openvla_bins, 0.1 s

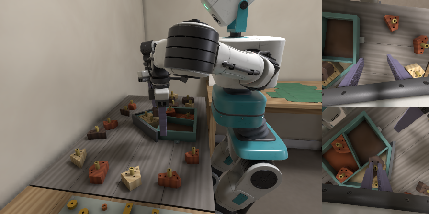R -20 -13 863, 13 96 24, -85 24 -48, 13. L 7 79 705, 4 92 40, 4 39 -92, 72. Base. Camera 452, -4 -92 -38

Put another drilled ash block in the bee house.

140 129 123 127 101 116 1 117 136 111 128 128 127 143 128 128 128
